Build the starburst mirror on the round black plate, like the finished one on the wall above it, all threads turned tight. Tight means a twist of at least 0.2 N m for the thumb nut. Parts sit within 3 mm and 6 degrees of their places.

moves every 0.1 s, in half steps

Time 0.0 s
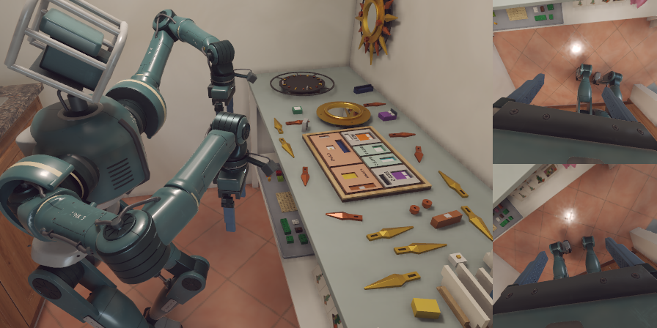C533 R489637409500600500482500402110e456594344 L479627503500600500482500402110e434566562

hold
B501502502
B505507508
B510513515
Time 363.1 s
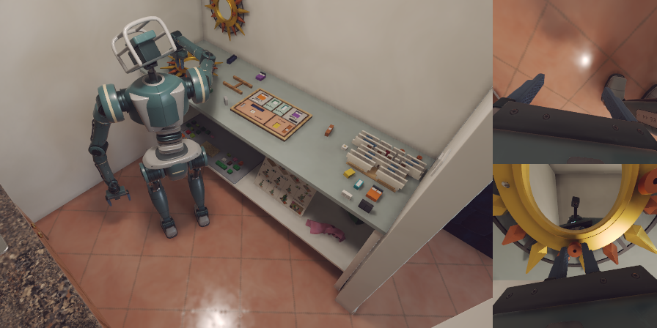C548 R394782715501600500582500443026e446736662 L304926535500600500591500542110e309796535

R502500501499616502500
R502500501500618500500
R503500500500618500500
R503500500500616500500e497514497
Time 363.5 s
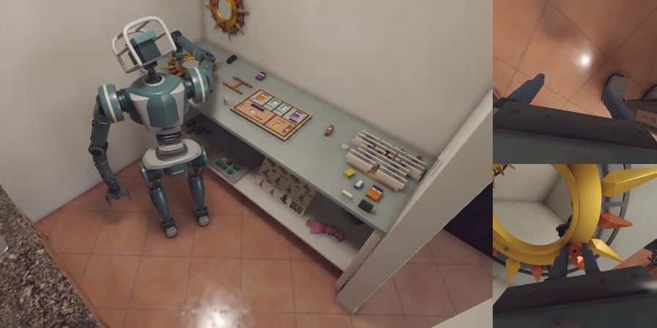C548 R394782715500600500513500401026e446737662 L304926535500600500591500542110e309796535

R503500500499616502500
R501500498499618502500
R501500498499618502500
R501500498497616500500
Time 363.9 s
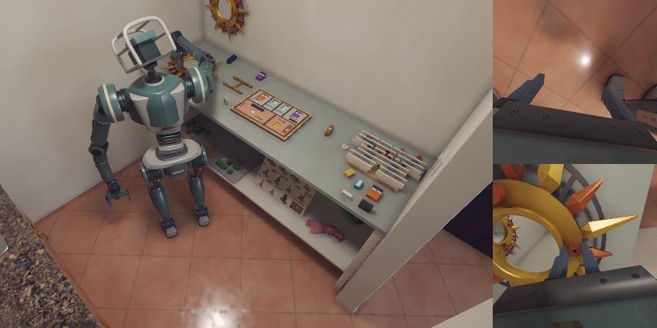C548 R394782715500600500434500424026e445740662 L304926535500600500591500542110e309796535

R501500498497616500500
R501500498497616500500
R501500498499616502500
R501500498499618502500
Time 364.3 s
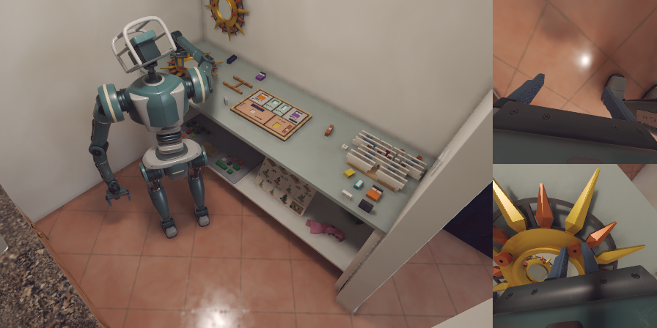C548 R394782715500600500400500498026e444741661 L304926535500600500591500542110e309796535

R501500498499618502500
R501500498499618502500e493518496
R501500498499612502500
R501500498499586502500
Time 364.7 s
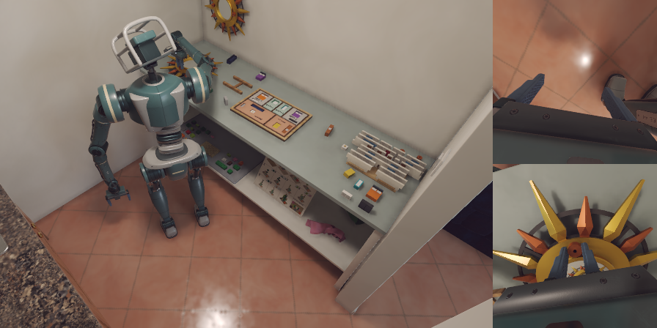C548 R394782715500600500431500572026e443744661 L304926535500600500591500542110e309796535

R500500500501460498500
hold
hold
hold
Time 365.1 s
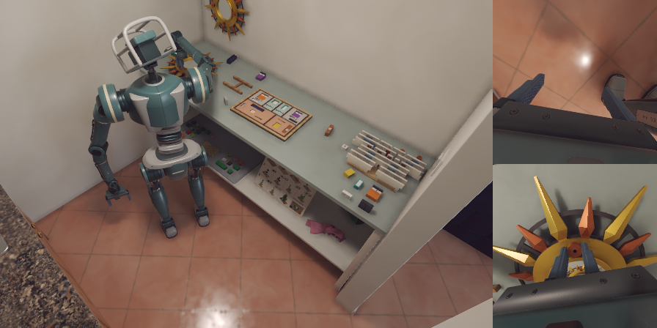C548 R394782715500600500419500559025e443743661 L304926535500600500591500542110e309796535

hold
R500500500500512500500
R500500500500528500500
R501500498500548500500
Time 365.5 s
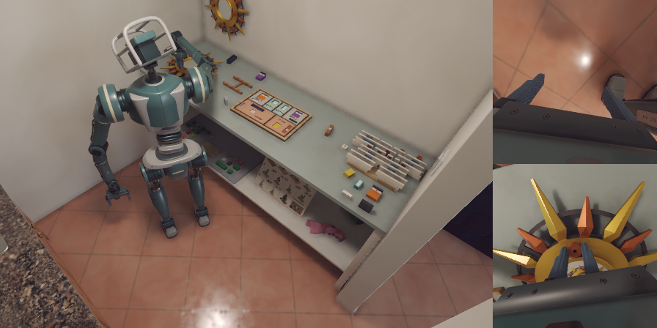C548 R394782715500600500425500566025e443743661 L304926535500600500591500542110e309796535

R501500498499562502500
R501500498499568502500
R501500498497566500500
R503500500498556499500
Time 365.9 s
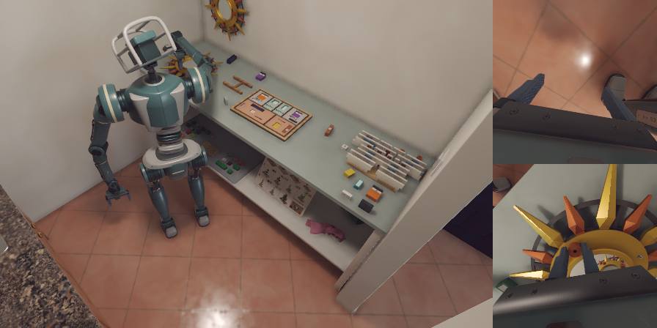C548 R394782715500600500460500592025e443745661 L304926535500600500591500542110e309796535

R503500500500542500500
R503500500500524500500
hold
hold
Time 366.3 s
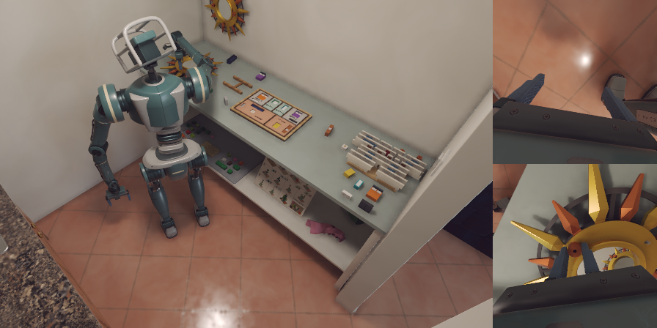C548 R394782715500600500478500598025e443745661 L304926535500600500591500542110e309796535

R501500498500502500511
hold
hold
hold
R500498500
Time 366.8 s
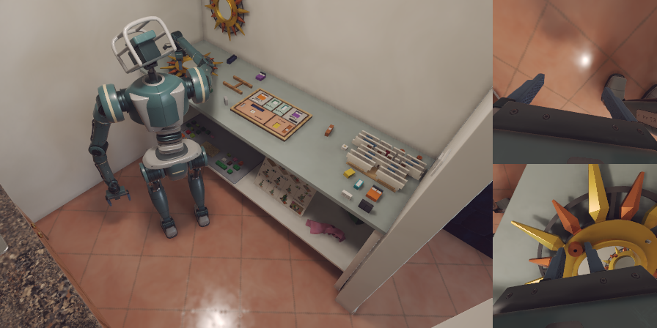C548 R394782715500600500479500598036e443745660 L304926535500600500591500542110e309796535

R500486500
R500472500
R502456501
R507448501498496499506
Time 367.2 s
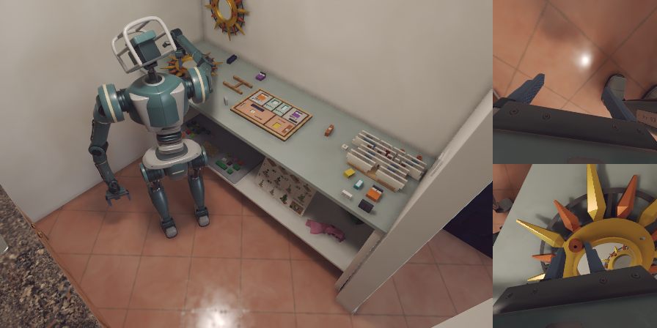C548 R394777715500600500479500598036e442743661 L304926535500600500591500542110e309796535

R528458495500486497500e529470506
R555478491500474497500e566476503
R587494487501458496500e602476497
R606500482500446494500e617472488
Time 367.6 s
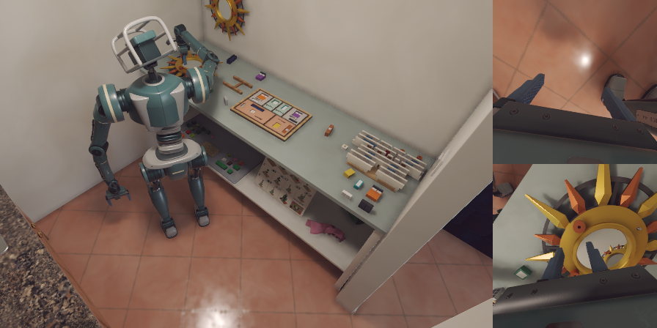C548 R405771713502600501461500592042e454737662 L304926535500600500591500542110e309796535

R620502478498440493500e617474479
R622500480497438495500
R620500481497438495500
R619502480497440495500
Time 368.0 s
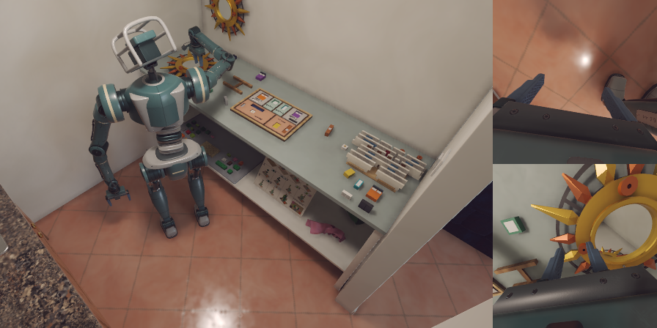C548 R430771709506600501426503567042e477733656 L304926535500600500591500542110e309796535

R620500478497440495500
R622500480497438495500
R620500481495438493500
R620500481495438491500
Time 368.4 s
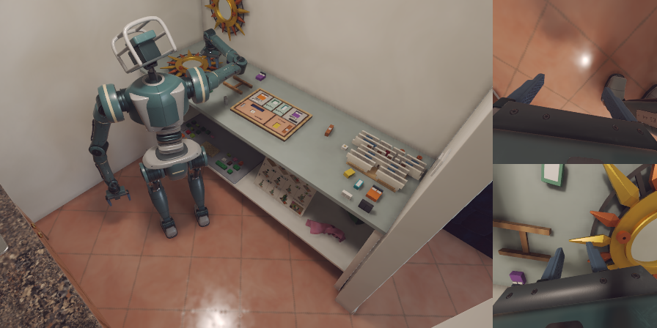C548 R455771704509600502404508528042e495732645 L304926535500600500591500542110e309796535

R620500481494438492500
R620500481495438493500
R620500481495440493500
R622500480494440492500
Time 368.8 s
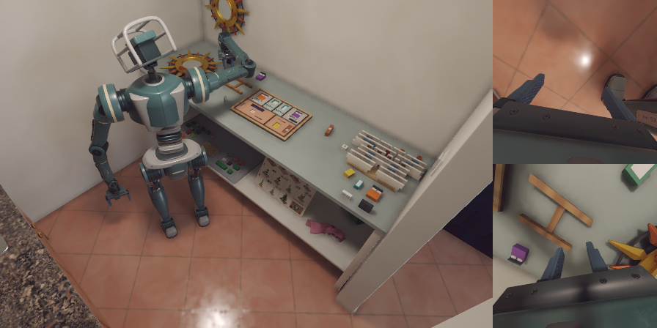C548 R480771700513599503402513485042e507729633 L304926535500600500591500542110e309796535

R620500481491438492500
R620500481491438492500
R620500481492438494500
R622500480491440492500
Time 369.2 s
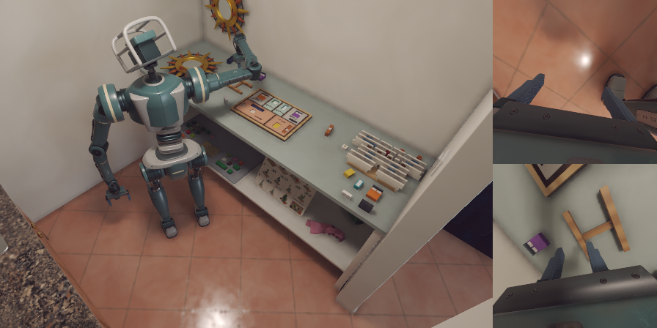C548 R505771695516599503419515444042e514725621 L304926535500600500591500542110e309796535

R622500480491440492500
R620500481491438492500
R620500481489438491500
R620500481489438491500
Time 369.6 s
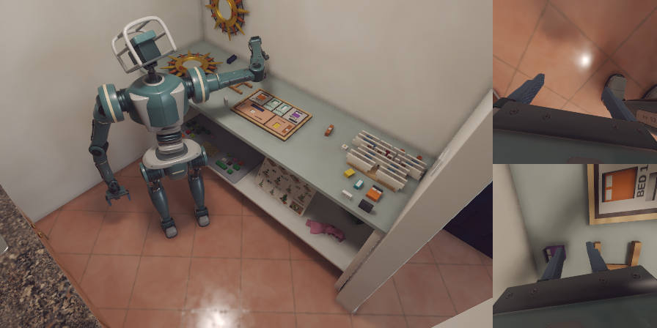C548 R531771691520598503451513414042e518722614 L304926535500600500591500542110e309796535

R620500481489440491500
R620500481488440490500
R616498483488442490500
R608498484488446493500
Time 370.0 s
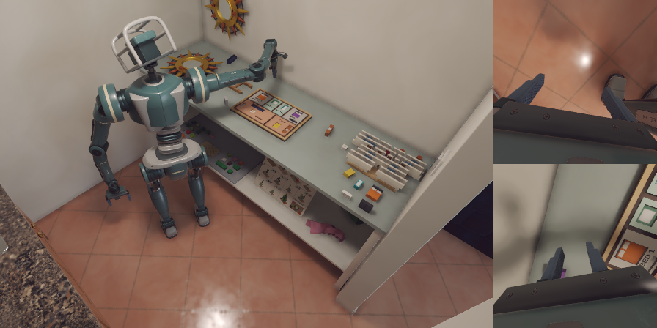C548 R556771686524597504492506401042e518722614 L304926535500600500591500542110e309796535

R581500487490458494500
R550502493494472495500
R523500498497486497500
hold
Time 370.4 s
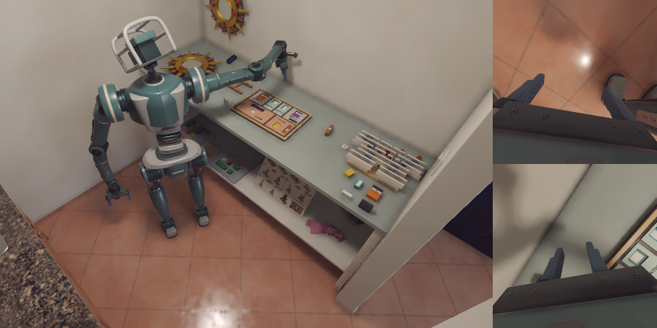C548 R568771684525597504514501401042e516723617 L304926535500600500591500542110e309796535

hold
hold
hold
hold
B499499500
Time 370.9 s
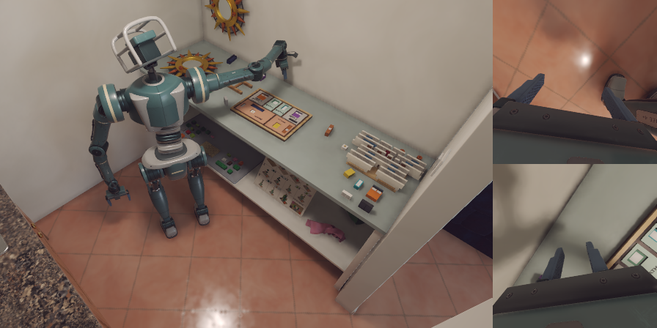C548 R568771684525597504514501401042e516723618 L304926535500600500591500542110e309796535

B495498500
B490496500
B485493500
B479491500
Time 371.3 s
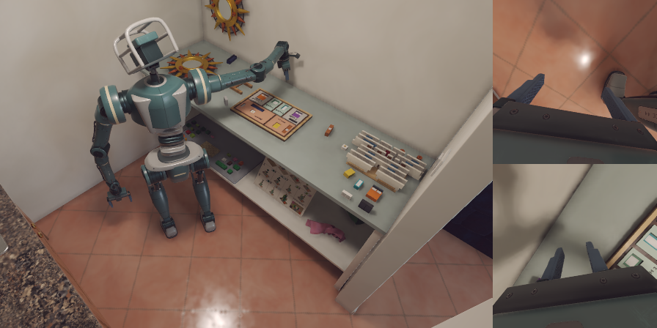C548 R572771681525597504514501401042e519723615 L308926531500600500591500542110e312796532

B474488500
B469486499
B464484499
B460482499
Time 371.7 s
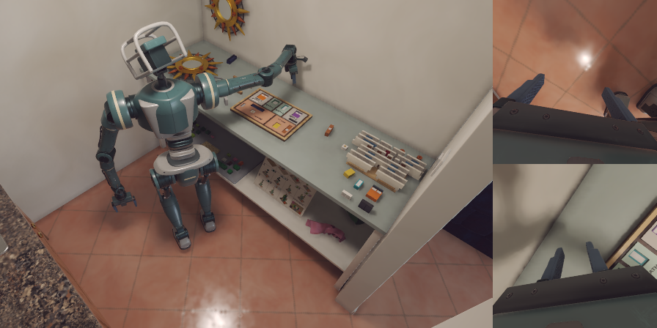C548 R583771671525597504514501401042e530723606 L319926521500600500591500542110e322796523

B455480500
B451478500
B448477499
B445475499
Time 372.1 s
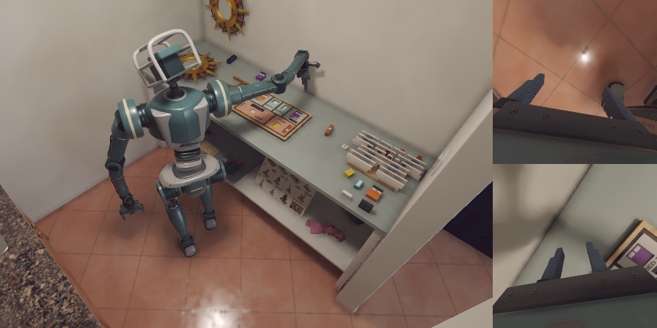C548 R601771655525597504514501401042e546723591 L336926507500600500591500541110e339796509

B441474499
B438472499
B436471499
B434470499
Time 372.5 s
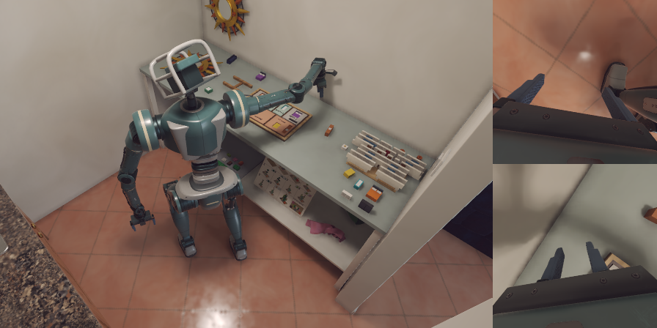C548 R622771636525597504513501401042e567723572 L358926488500600500591500541110e360796491

B432470499
B431470499
B430469499
B430468499
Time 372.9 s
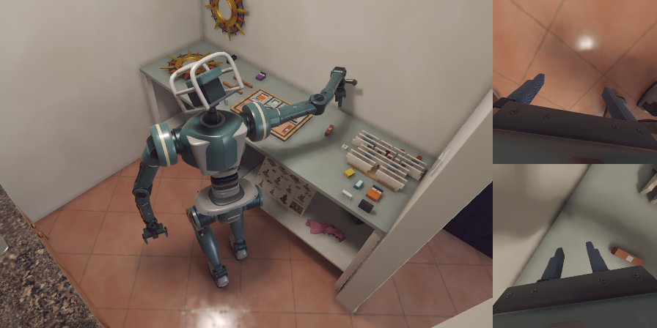C548 R647771614525597504513501401042e591723550 L381926467500600500591500541110e383796470

B430468499
B430469500
B431470500
B432470499
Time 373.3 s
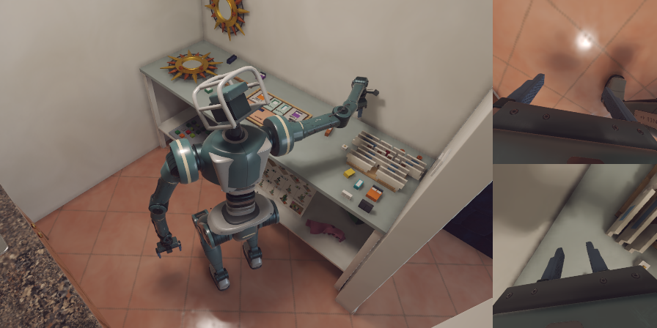C548 R671771592525597504513501401042e615723529 L405926445500600500591500541110e407796448

B434470499
B436471499
B439473499
B442474499
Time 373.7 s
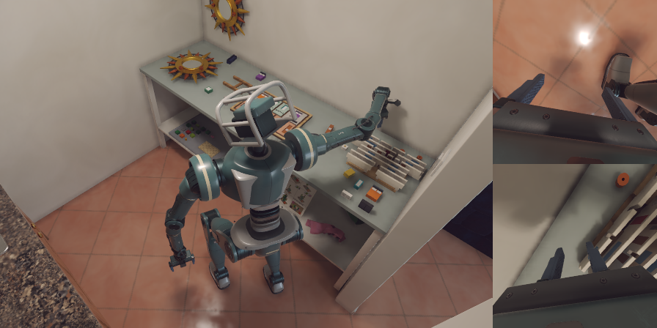C548 R693771572525597504513501401042e637723509 L427926426500600500591500540110e429796429

B445475499
B448477499
B452479499
B456480500
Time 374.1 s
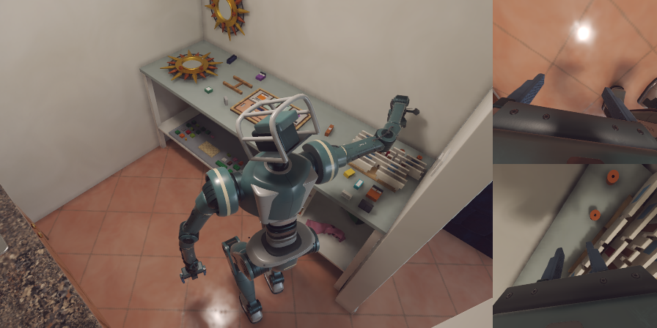C548 R710771556525597504512501401042e655723492 L444926411500600500592500540110e447796413

B460482500
B465484500
B470487499
B475489499
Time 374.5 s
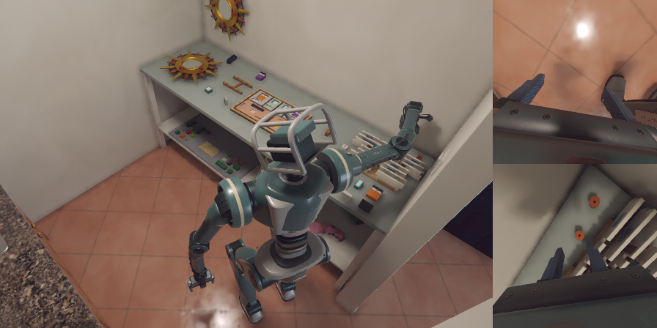C548 R722771545525597504512501401042e668723481 L455926400500600500592500540110e460796401

B480491500
B485493500
B491496500
B496498500
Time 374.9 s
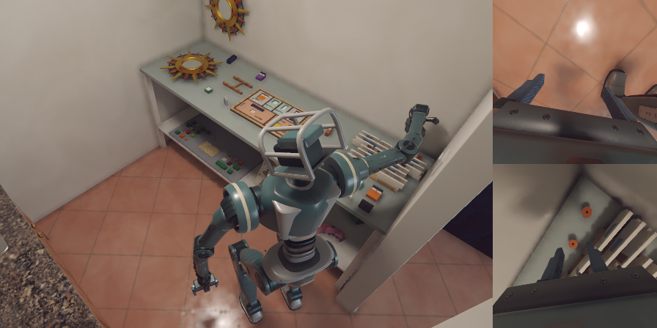C548 R727771541525597504512501401042e673723476 L460926396500600500592500540110e465796397

hold
hold
hold
hold
R499510507500498500500
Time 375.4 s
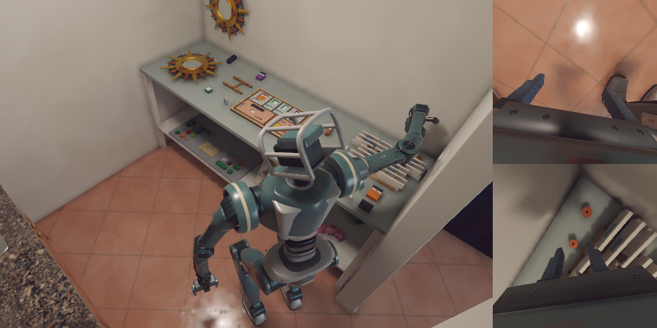C548 R726771542525597504512501401042e673723476 L460926396500600500592500540110e465796396

R500526513498496499500
R498550514498496499500
R498568512
R499578504
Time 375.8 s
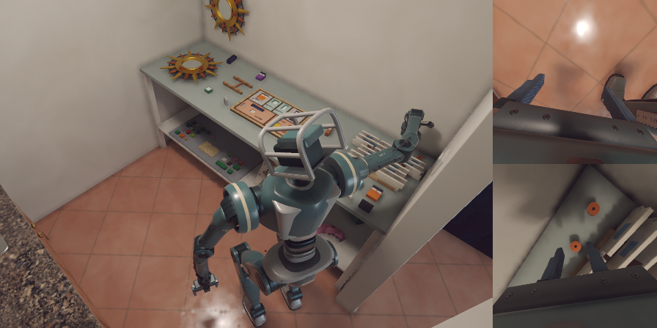C548 R726782544526597504515500401042e672725478 L460926396500600500592500540110e465796396

R499576502
R500558500
R500536500
R500516500
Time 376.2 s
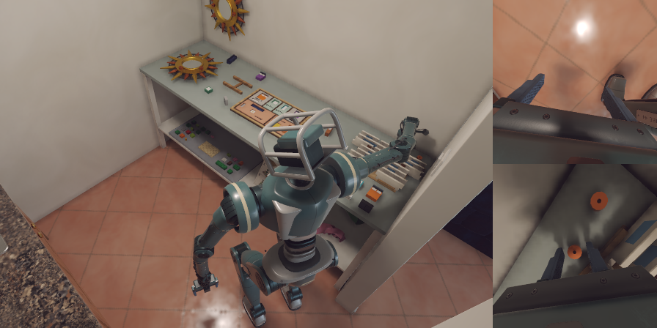C548 R726793544526597504514500401042e671728480 L460926396500600500592500540110e465796396

hold
hold
R500500500500500500472
hold
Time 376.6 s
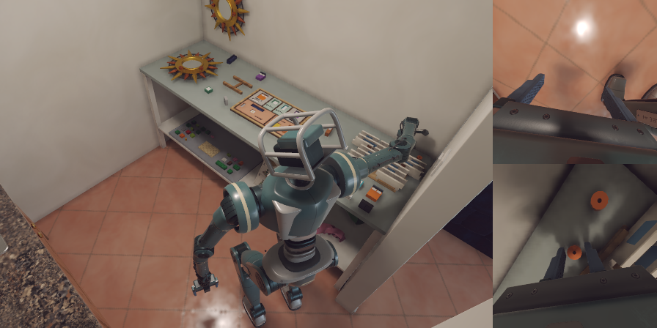C548 R726793544526597504515500401032e671728481 L460926396500600500592500540110e465796396

hold
hold
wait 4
R499500502
hold
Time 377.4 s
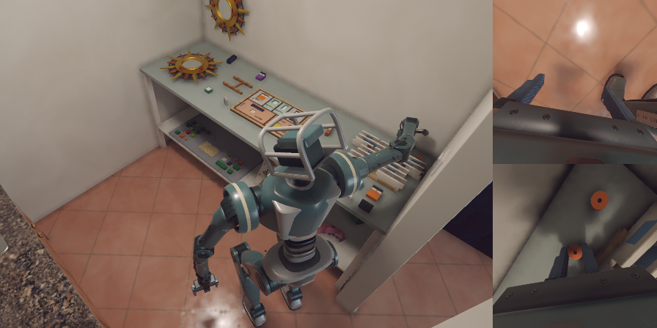C548 R726793544526597504515500401025e671728481 L460926396500600500592500540110e465796396

hold
hold
R500486500
R500468500
R500440500
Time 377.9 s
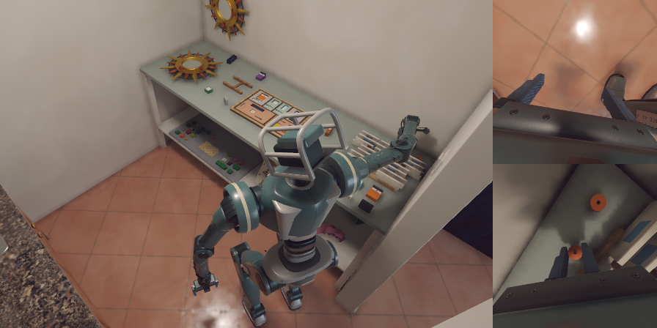C548 R726789544526597504515500401025e671727480 L460926396500600500592500540110e465796396

R499418502500498500500
R493408502
R482414506500496500500
R453440518499488502500
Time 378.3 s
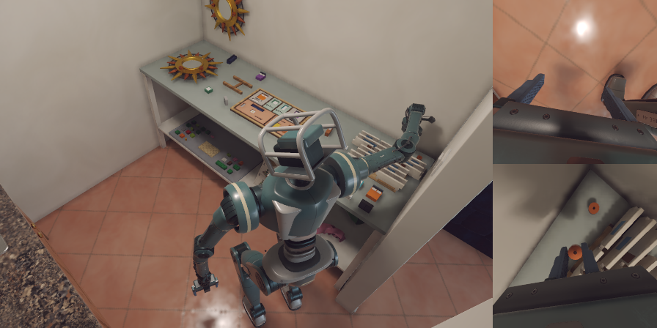C548 R723771545525597505517500401025e672724478 L460926396500600500592500540110e465796396

R423466529499480502500
R398486537499476502500
R388496539497474503500
R382502541497472503500
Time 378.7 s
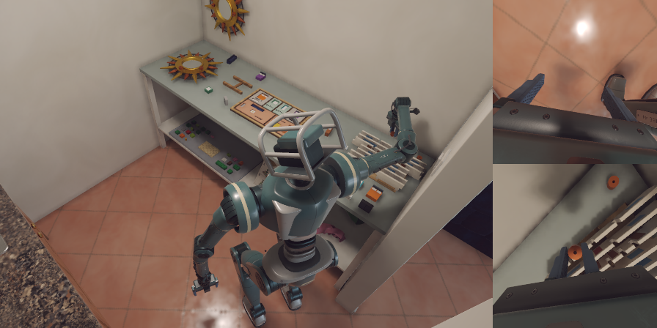C548 R702768553523597508534499406025e673723476 L460926396500600500592500540110e465796396

R380502543500472503500
R382500541500472503500
R383500543500472503500
R382500544499472502500
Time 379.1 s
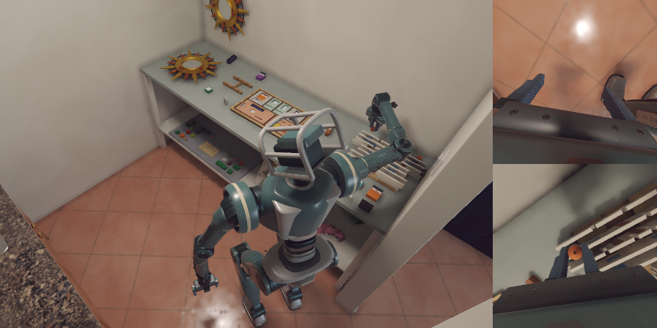C548 R678768563520597512553500415025e671725481 L460926396500600500592500540110e465796396

R383500543499472502500
R383500543502472501500
R383500543502470501500e466514550
R383500543500472500500e459510552
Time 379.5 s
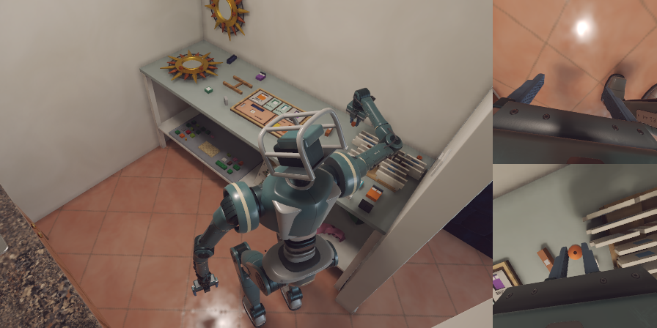C548 R653768572517597516569500428025e665730491 L460926396500600500592500540110e465796397

R383498543501472498500
R383500543503472500500
R383500543503472500500
R387500541501472498500
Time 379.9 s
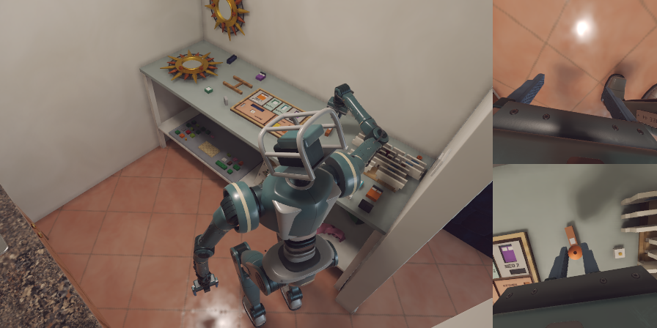C548 R629768581514597520582500443025e654732502 L460926396500600500592500540110e466796397

R395500537501474498500
R422498528503482500500
R450498518503488500500
R477500509
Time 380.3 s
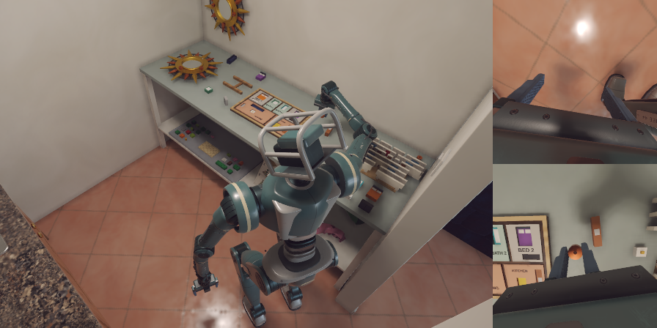C548 R614768586512597523589500454025e643733510 L460926396500600500592500540110e466796397

R493500502500498500500
R500500500
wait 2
B502501500
B506503500
